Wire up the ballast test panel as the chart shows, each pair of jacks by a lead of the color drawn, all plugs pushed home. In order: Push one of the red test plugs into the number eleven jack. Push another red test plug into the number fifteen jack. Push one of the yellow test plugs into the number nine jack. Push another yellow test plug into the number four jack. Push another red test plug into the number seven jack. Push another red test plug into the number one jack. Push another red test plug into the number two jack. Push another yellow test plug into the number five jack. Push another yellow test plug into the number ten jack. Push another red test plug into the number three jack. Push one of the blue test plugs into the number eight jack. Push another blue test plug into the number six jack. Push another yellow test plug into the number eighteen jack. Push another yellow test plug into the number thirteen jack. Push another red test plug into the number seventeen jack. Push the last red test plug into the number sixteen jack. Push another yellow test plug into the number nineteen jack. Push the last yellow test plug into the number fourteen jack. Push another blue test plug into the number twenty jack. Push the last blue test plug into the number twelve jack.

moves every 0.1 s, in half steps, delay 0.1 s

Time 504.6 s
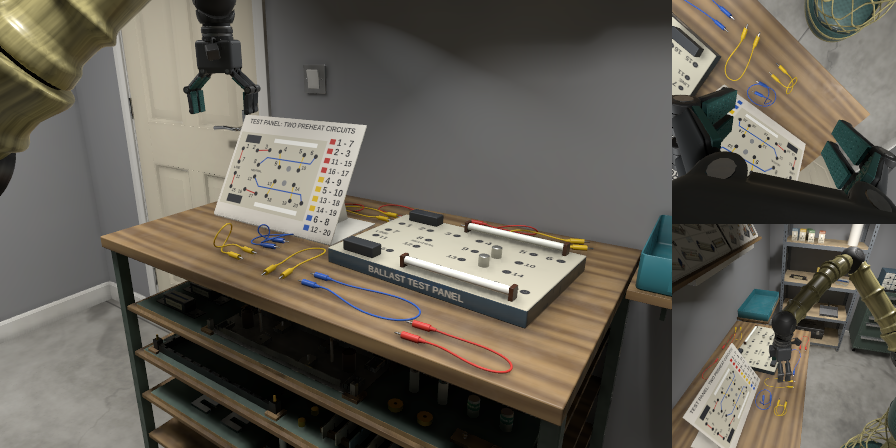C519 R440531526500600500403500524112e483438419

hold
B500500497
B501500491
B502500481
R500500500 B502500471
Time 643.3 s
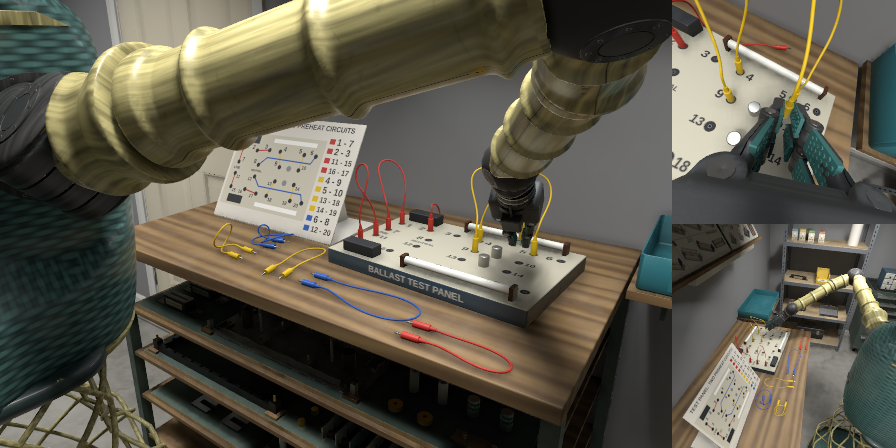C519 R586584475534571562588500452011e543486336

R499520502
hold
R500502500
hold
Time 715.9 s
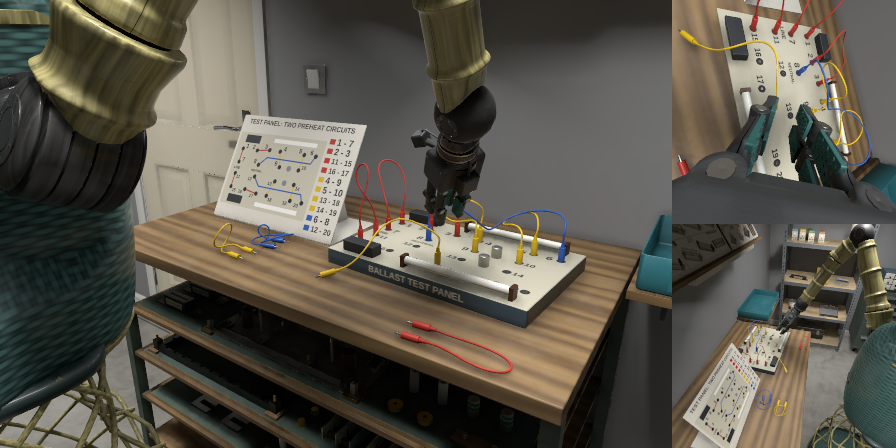C519 R548567469503579561590471533027e506417389

R491500503503508502500e511508464
R489498502503508502500e514512461
R490498501503508502500e515514455
R490498501503508502500e515516452
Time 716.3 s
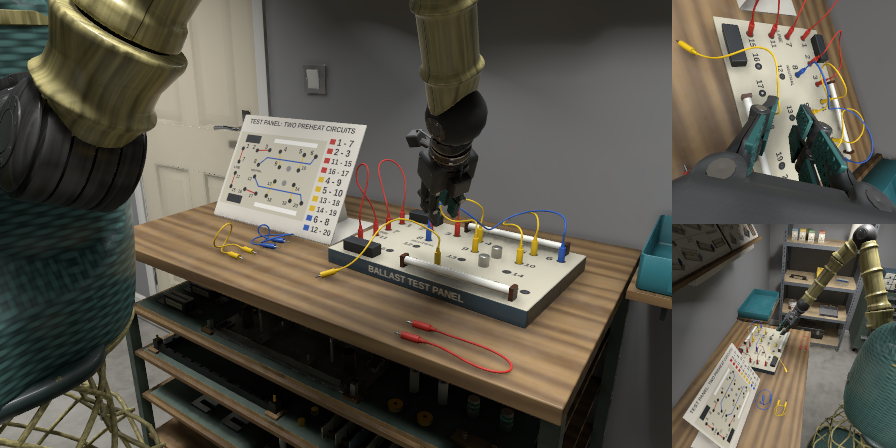C519 R546567470505578562592472527027e508419381

R489500502503508502500e525528437
R490502501503508502500e540552402
R491500499503508502500e551576375
R491498499503508502500e550592370
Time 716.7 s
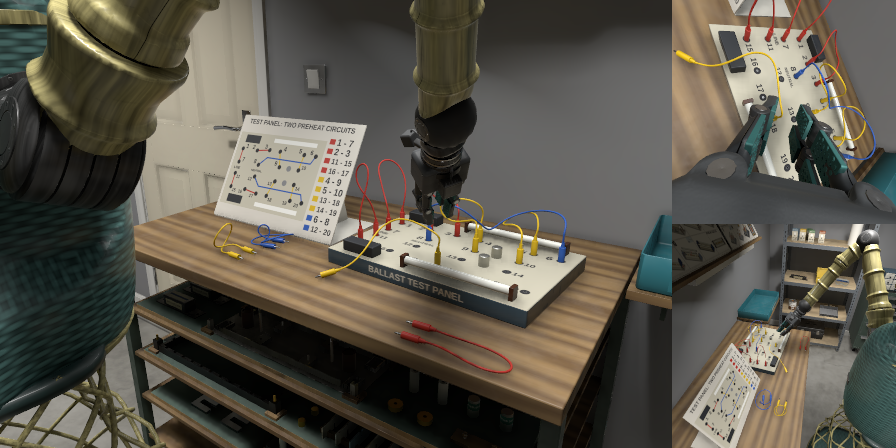C519 R544567470508576564594473520027e514426365

R483498501504508505500e549604379
R478500505504512508500
R477502506504516508500
R478502505504516508500e528588439
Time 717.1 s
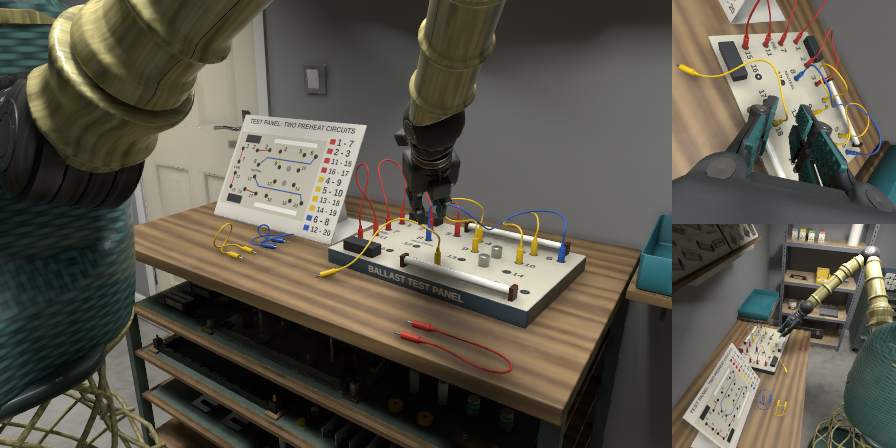C519 R540567470510575565597477511027e525448339

R476502503505516511500e518562462
R474500507505516511500e514552471
R472502506506518509500e515550477
R461504508505528518500e523558484
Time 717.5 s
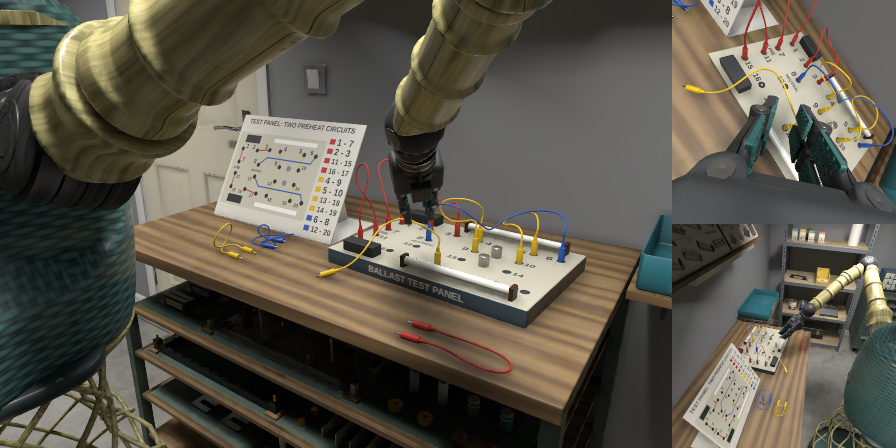C519 R535567471513574566599484498027e530464329

R437506511502542533500e531564496
R422506516497550544500e531532530
R417504520490552551500e524484561
R416502522484550554500
